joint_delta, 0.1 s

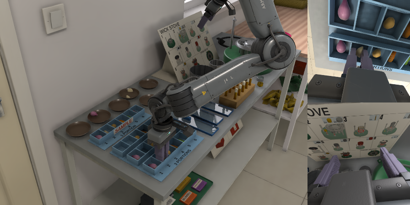R joints 5 64 -40 133 -53 -64 110, 349 -277 255, 48 -7 -87, 8 -99 12, 94. L joints -34 -6 46 99 -47 -62 2, 95 434 32, 0 -1 -100, 3 -100 1, 14. Torso joints 627. Base. Camera -356 1075 739, 51 -67 -53, -80 -60 0

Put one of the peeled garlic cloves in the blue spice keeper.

L496510480480533516486499 B500500500
